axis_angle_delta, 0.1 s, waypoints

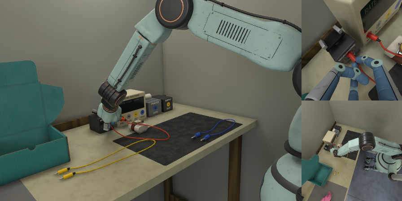R 713 89 54, 69 -31 -65, -72 -26 -64, 26, tips 0 28 102, 10 15 145, -8 14 145. Base. Camera -154 630 391, 71 -66 -24, -69 -73 -5

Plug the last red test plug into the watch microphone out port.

position: 0.7 -0.1 -0.2; rotation: -0.51 -0.23 0.83 0.5; gripper: 1.0; thumb: 0.0 0.0 0.0; index: -1.0 -1.1 -0.5; middle: 0.8 -1.3 -0.5
base: 0.0 -0.1 0.0
